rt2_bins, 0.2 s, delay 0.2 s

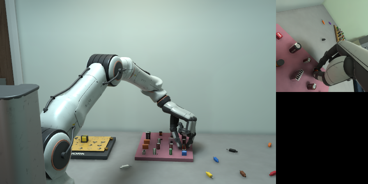R 702 -348 42, -26 -3 -97, 2 -100 3, 0, tips 30 50 178, 31 83 177, 8 57 91, -14 54 83, -30 53 77. Base. Camera -658 -344 593, 96 14 -23, 13 -99 -3

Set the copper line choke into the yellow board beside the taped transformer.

0 128 128 137 128 128 128 254 128 128 128 128 128 128 128 128 128 128 128 128 128 128 128 128 128 128
